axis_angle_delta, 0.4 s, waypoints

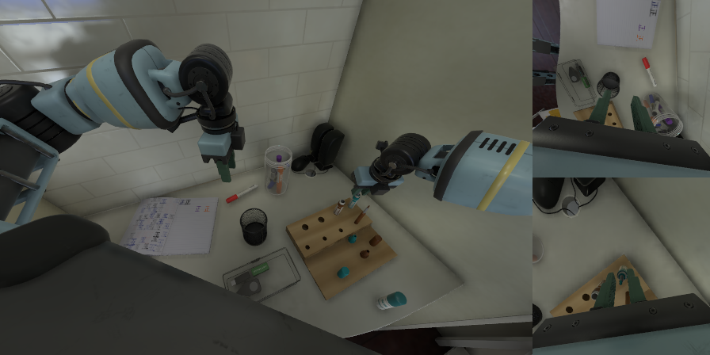R 611 -146 116, 24 8 -97, 33 -95 0, 21. L 436 208 265, -1 1 -100, 98 22 0, 36. Base. Head 19 48. Camera 184 25 571, 63 22 -74, 32 -95 0

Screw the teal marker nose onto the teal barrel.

right position: 0.0 0.0 1.1; rotation: -0.32 0.53 0.78 0.1; gripper: 2.4
left position: 0.0 0.0 0.0; rotation: 0.00 0.00 1.00 10.5; gripper: 3.5
base: 0.0 0.0 0.0
head: -0.1 -0.1
